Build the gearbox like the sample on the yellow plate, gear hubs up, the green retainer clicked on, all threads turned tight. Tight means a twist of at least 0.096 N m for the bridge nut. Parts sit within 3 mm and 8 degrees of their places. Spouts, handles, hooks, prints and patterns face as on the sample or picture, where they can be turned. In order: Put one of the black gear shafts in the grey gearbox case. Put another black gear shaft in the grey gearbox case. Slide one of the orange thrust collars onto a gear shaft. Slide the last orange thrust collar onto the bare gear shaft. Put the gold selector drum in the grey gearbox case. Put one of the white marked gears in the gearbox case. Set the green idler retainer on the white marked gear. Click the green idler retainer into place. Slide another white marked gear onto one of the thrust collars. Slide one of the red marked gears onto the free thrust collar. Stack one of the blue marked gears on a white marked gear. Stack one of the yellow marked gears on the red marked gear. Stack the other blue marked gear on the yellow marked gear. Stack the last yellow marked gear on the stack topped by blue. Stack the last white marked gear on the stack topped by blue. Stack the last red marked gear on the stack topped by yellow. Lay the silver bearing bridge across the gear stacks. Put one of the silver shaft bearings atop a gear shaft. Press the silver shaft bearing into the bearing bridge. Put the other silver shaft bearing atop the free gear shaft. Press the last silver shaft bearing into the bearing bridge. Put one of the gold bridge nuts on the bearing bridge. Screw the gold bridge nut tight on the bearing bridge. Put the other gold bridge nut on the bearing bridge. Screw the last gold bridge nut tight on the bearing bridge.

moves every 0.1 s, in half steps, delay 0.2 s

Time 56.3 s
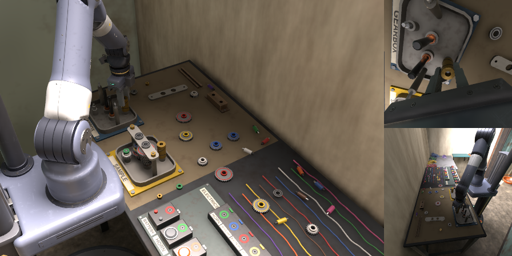C541 R441718530500600499535500594027e433592480

R499502498500500500509
hold
hold
R501498497
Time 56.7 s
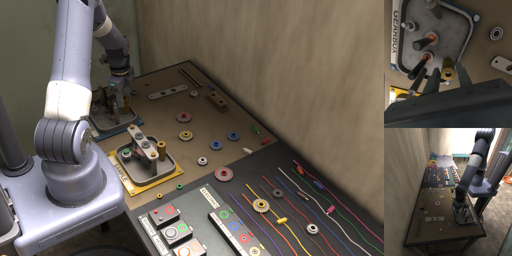C541 R440719530500600499535501594036e433593480

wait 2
R501486497
R501472497
R503452501
R508440502501500502509
R526452511
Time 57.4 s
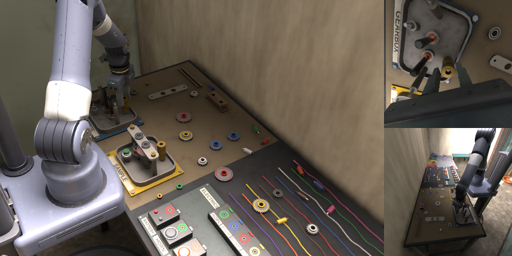C541 R441715529500600499535501594036e433590476

R545472521500500500500
R567498532
R583514540
R591520542
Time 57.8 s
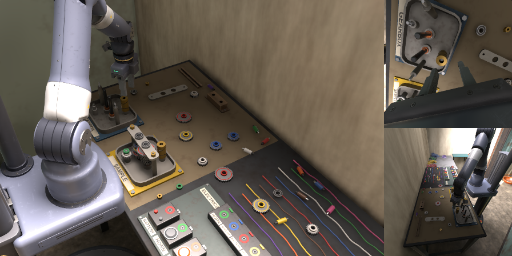C541 R446706532500600500535500594045e435588474

R591520542
R592520544
R592520544
R589520543502502499500
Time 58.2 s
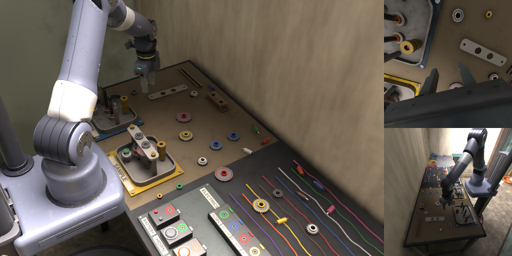C541 R467711543499600499535501594045e448599484

R591520542
R589518543
R589520543
R579526537
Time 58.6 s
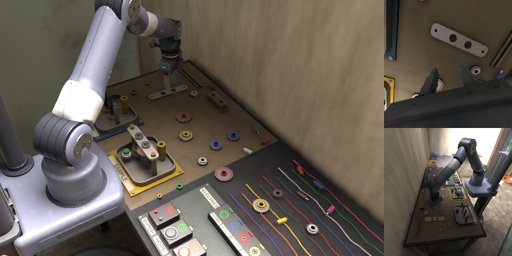C541 R484715552499600500536501593045e456608489

R566530530
R540528519
R517522507
R504512500
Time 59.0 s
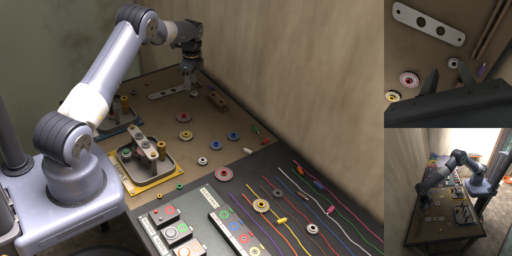C541 R503722561499600500536501593045e466627495

hold
hold
hold
hold
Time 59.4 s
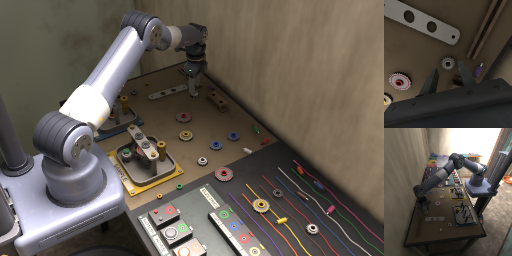C541 R504724562500600500536500593045e467628496

hold
R499496498
hold
hold
R498498496
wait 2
R499506498
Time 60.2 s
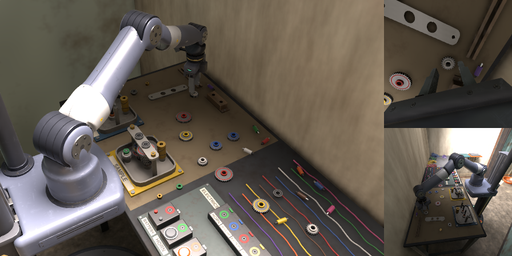C541 R504724562500600500536500593045e467628496

R499518498
R499528498
R499532498
R500528496
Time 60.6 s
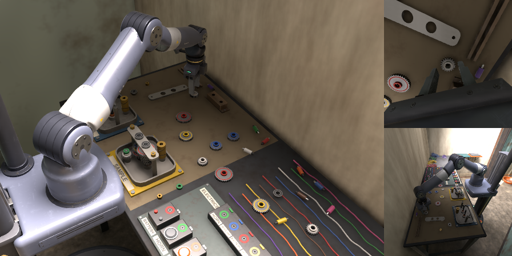C541 R504728562500600500536500593045e467630497

R500520496
R500510496
hold
hold
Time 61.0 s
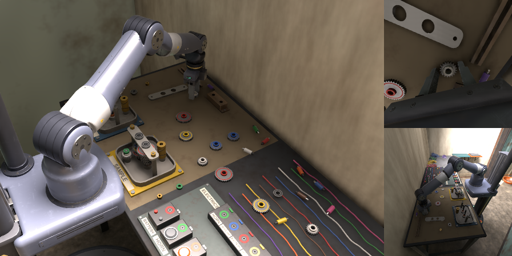C541 R504733562500600500536500593045e468633497

R499498498500500500460
R499498498500500500460
R499498498500500500460
hold
hold
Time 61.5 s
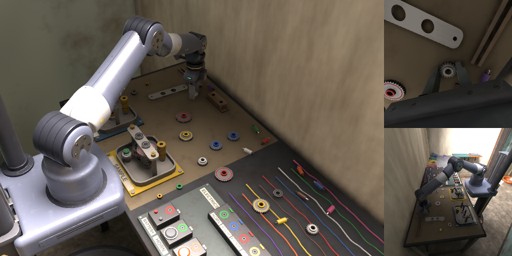C541 R504733562500600500536500593031e468633498

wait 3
R499486498
R499470498
R495446496
R490430494
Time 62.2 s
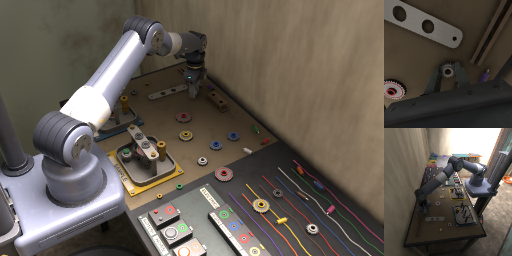C541 R504730562500600500536500593031e467632497

R470432487
R444444476
R421458468
R409468465
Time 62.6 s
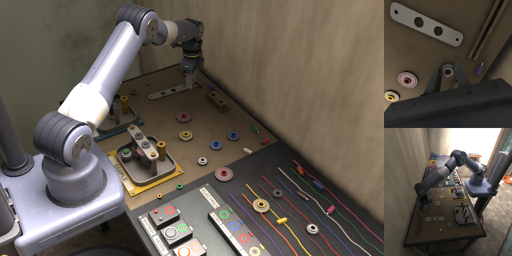C541 R497717559500600500536500593031e462619493

R403472464500502500500
R402472462
R404472461
R405474463
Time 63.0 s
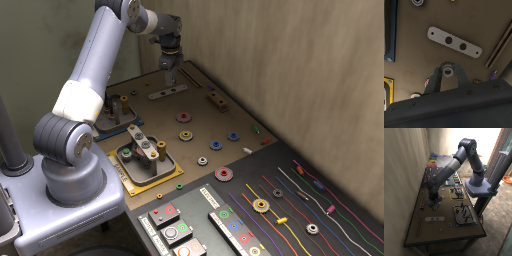C541 R477711552500600500536500593031e451604487

R402474462
R401472460
R402472462
R402472462
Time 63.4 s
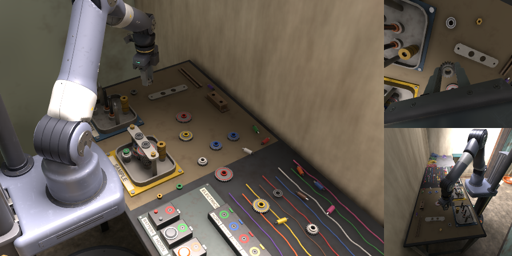C541 R456705544500600500536500593031e440594480

R405476463501502502500
R405478463
R410482464
R419488468498500501500
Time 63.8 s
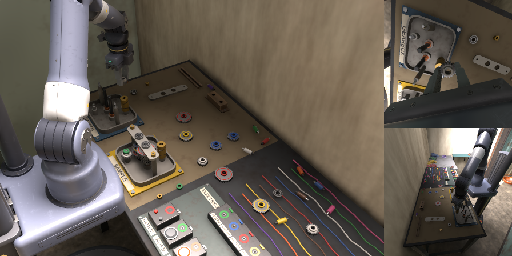C541 R435700536500600501537499593031e429586472

R428496473
R442508477
R452526478
R459542483
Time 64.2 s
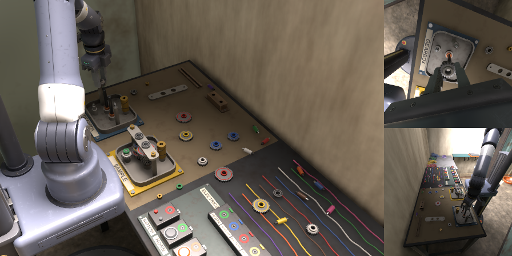C541 R419700530500600500537500593031e422584468

R474556489
R485560492
R493548495500502500500
R498532496
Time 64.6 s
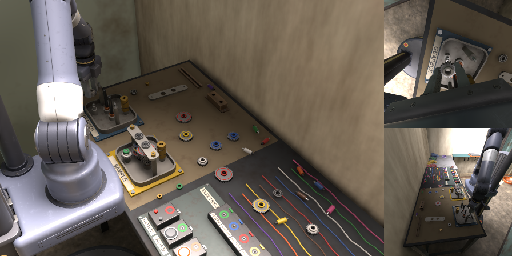C541 R412711527500600500537500593031e419588474

R501516497
hold
hold
hold
